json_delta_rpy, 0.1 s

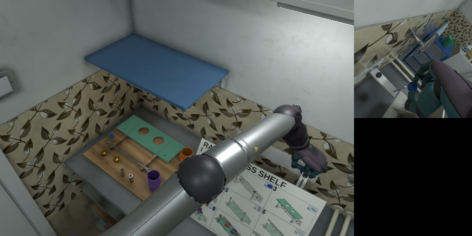R 703 -301 1103, 0 1 -100, 23 -97 -1, 9, tips 18 30 106, 18 63 108, 7 45 62, -10 43 56, -22 42 51. Base. Camera 24 -288 1834, 59 44 -68, 60 -80 0

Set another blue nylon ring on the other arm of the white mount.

{"arm": {"position": {"x": -0.6, "y": 0.1, "z": -4.1}, "grip": 0.00}}
